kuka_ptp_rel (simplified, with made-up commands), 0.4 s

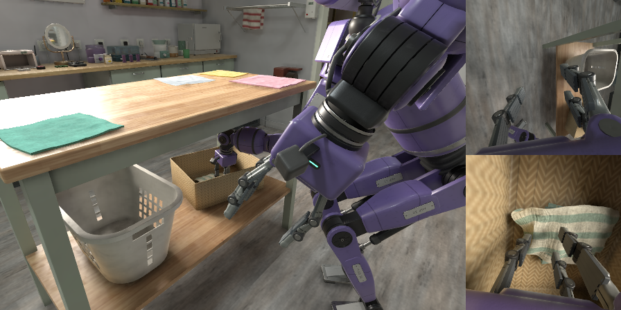R joints 61 7 43 70 -13 -81 120, 601 -363 356, 7 -9 -99, 57 -81 11, 48. L joints 64 146 -75 110 -6 37 10, 444 548 815, 42 -20 -89, 80 -37 46, 74. Torso joints 207. Camera 471 881 1063, 6 -91 -41, -100 -7 1

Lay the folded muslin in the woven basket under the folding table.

R: PTP_REL {A1 -3.87, A2 -4.55, A3 -3.99, A4 12.89, A5 -4.99, A6 0.06, A7 1.94}
L: PTP_REL {A1 -0.04, A2 0.03, A3 0.08, A4 0.02, A5 -0.01, A6 0.00, A7 0.06}
